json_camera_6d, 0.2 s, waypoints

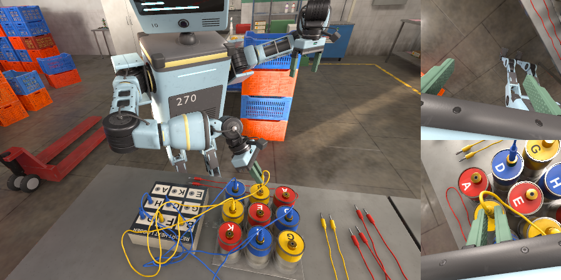R 166 128 694, 52 81 28, -44 53 -72, 12. L 375 -277 826, 4 82 58, -89 29 -35, 110. Base. Camera 710, -4 -81 -58
{"right": {"position": [0.166, 0.128, 0.694], "rotation": [0.732, -0.255, -0.632, -0.439, 0.533, -0.724], "gripper": 0.012}, "left": {"position": [0.375, -0.277, 0.826], "rotation": [0.454, 0.497, -0.739, -0.890, 0.292, -0.350], "gripper": 0.110}, "base": [0.000, 0.000, 0.000]}

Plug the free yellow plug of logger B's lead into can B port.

{"right": {"position": [0.166, 0.133, 0.699], "rotation": [0.725, -0.265, -0.635, -0.439, 0.533, -0.723], "gripper": 0.000}, "left": {"position": [0.375, -0.277, 0.826], "rotation": [0.454, 0.497, -0.739, -0.890, 0.292, -0.350], "gripper": 0.110}, "base": [0.000, 0.000, 0.000]}
